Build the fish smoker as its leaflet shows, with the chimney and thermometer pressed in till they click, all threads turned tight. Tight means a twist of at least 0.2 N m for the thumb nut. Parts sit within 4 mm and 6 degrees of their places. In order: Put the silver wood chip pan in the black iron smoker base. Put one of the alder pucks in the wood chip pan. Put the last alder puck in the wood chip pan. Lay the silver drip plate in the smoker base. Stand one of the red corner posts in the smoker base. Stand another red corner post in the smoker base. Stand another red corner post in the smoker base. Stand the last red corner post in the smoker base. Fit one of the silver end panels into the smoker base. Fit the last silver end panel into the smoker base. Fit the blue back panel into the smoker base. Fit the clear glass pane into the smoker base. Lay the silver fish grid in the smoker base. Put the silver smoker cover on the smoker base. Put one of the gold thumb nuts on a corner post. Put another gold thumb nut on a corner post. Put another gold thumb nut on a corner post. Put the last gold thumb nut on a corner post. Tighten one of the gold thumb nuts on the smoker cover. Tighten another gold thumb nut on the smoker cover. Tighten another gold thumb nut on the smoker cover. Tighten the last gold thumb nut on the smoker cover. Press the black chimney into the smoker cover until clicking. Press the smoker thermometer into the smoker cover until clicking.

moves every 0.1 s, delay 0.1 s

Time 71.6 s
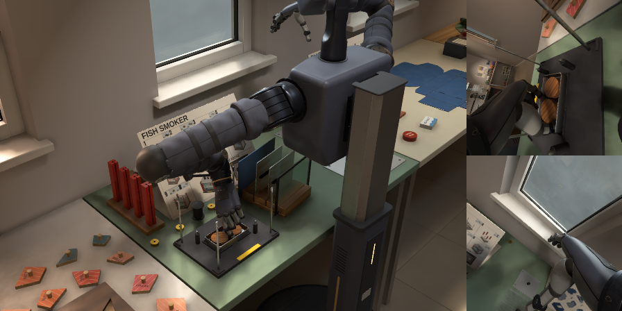C532 R548649683500600500425500566096t515474614i521621615m504621616r487621612l471618592e629633708 L497755558534594499504500600033t515486624i515421625m506456574r490459566l479460559e449675524

Lt501500500i500501500
Lt501496499i501504499
Lt500491499i501508499m500500497r500500497l500500498
Lt500489499i501510499
Lt500489499i501510499m500500497l501500497
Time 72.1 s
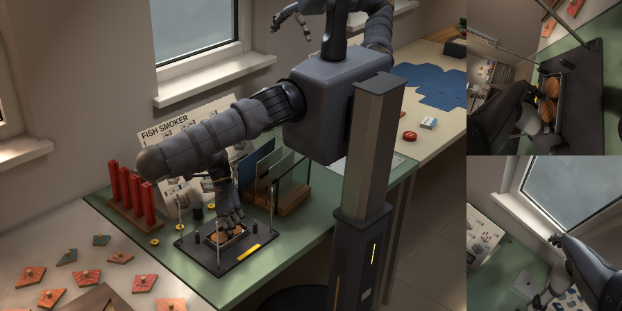C532 R548649683500600500425500566096t515474614i521621615m504621616r487621612l471618592e629633708 L497755558534594499504500600030t515484624i515423625m506456573r490459564l479460558e449675524

Li501511499m500500497r500500497
Lm500500497l501500498
Lm500500497r500500497l500500498
hold
Lm500500497r500500497l500500498
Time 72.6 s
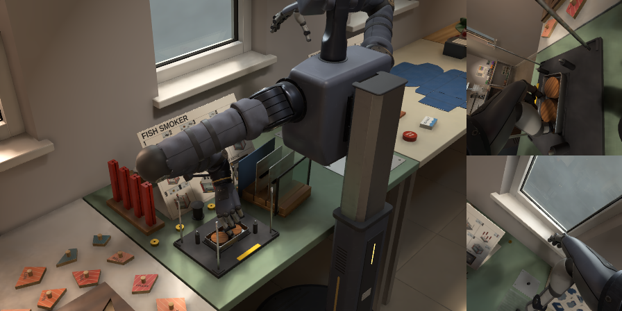C532 R548649683500600500425500566096t515474614i521621615m504621616r487621612l471618592e629633708 L497755558534594499504500600030t515484624i515423626m506456568r491460560l479460554e449675524

L501499501
L502499502m500500497r499499497l500499498
L501499502
Lm500499498l500499499
hold
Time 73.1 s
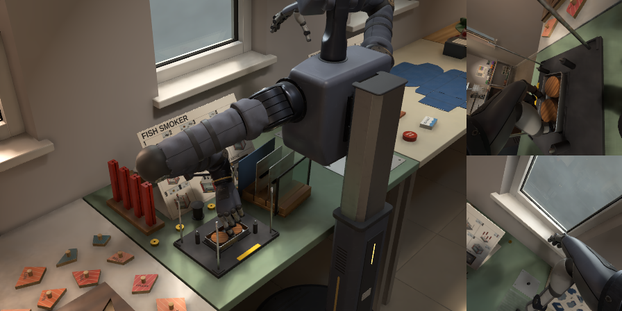C532 R548649683500600500425500566096t515474614i521621615m504621616r487621612l471618592e629633708 L498755558534594499504500600030t515484624i515423626m506456565r490459557l479460552e449675524

Lm500499499r500498499l500499499
Lt501492499i501508499r500499499
Lt500497500i500503500r500501500
Lt500501500i500499500r500501501l500501501
Lt500502500i500498500m500501501
Lt500503500i500498500
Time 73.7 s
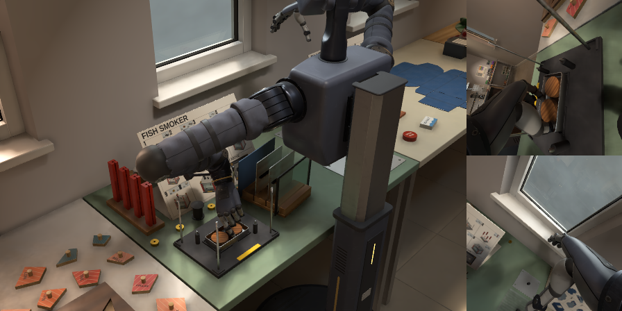C532 R548649683500600500425500566096t515474614i521621615m504621616r487621612l471618592e629633708 L497755558534594499504500600032t515485624i515421626m506455563r490459557l478459552e449675524

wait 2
L501499500t499503500
L501497500i500498500
L500495500t499503500
L500494500t499503500
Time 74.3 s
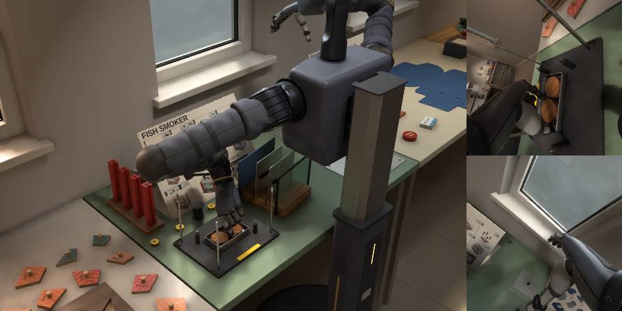C532 R548649683500600500425500566096t515474614i521621615m504621616r487621612l471618592e629633708 L497754558534594499504500600033t516486624i515421626m506456564r490459557l478459552e449675524

L500493500t499503500
L500492500t499501500m500500501r500500501
L500492500t500499500i500501500m500501505r500501504l501502502
L500493500t500498500m500500506r500501503l501502503
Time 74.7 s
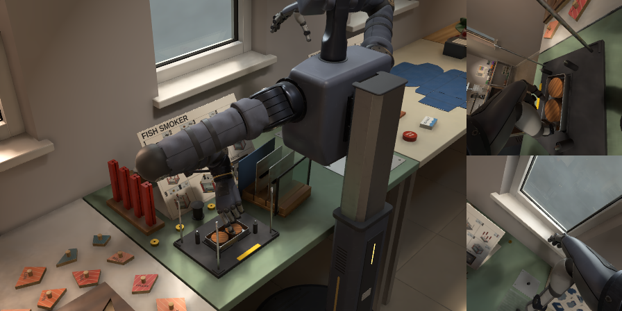C532 R548649683500600500425500566096t515474614i521621615m504621616r487621612l471618592e629633708 L497751558534594499504500600036t515489624i515419626m506456564r490459557l478459552e449674523

L500496500m500500506l501501505
L501498500500500499500m500500505r500499504
Lm500500504
L500500500r500500503l500500502
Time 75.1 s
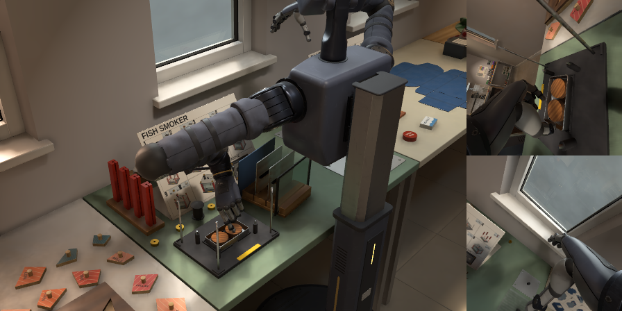C532 R548649683500600500425500566096t515474614i521621615m504621616r487621612l471618592e629633708 L498749558534594499504500600034t515487624i515420626m506456572r490460561l479461557e449673523

Lr500500502l500500502
Lr500500502
Lr500500502
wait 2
Rt500501501i500498502m500499501r500498501
Rt503505504i501493505m501495503r500480505l501492506
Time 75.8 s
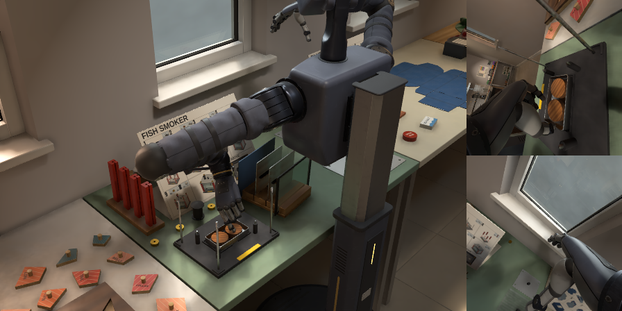C532 R548649683500600500425500566096t515474614i521621615m504621616r487621612l471618592e629633708 L498749558535594499504500600034t515487624i515420626m506456574r490459566l478461559e449673523

Rt499510507i502489507m502490507r501438494l503460515
Rt499512507i502488507m502488508r502426468l507429497
Rt501509505i502491505m502490506r502445451l507433465
Rt500506502m501494503r502479464l503463457
